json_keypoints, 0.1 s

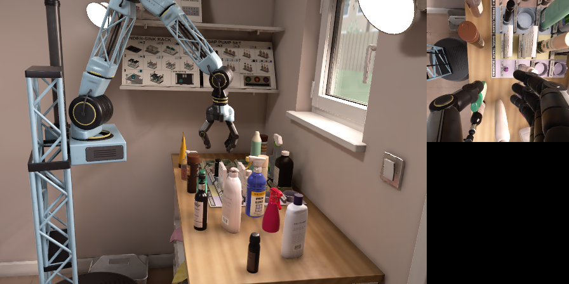R 538 -182 271, 7 15 -99, 96 -28 2, 59, tips 0 -42 176, 30 40 178, 0 40 178, -30 40 179. Camera -28 -1454 644, 38 89 -25, 92 -38 4
{"arm": {"points": [529.6, -200.5, 389.1, 499.7, -171.5, 269.9, 575.5, -193.4, 271.7], "thumb": [0.0, -42.1, 175.9], "index": [30.3, 39.8, 178.5], "middle": [0.0, 40.2, 178.1], "ring": [-30.3, 39.8, 178.5]}}

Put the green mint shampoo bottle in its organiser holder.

{"arm": {"points": [492.7, -255.9, 397.7, 465.6, -211.1, 282.7, 541.5, -235.2, 283.0], "thumb": [0.0, -42.8, 175.9], "index": [30.3, 39.9, 178.5], "middle": [0.0, 40.6, 178.1], "ring": [-30.3, 39.9, 178.5]}}
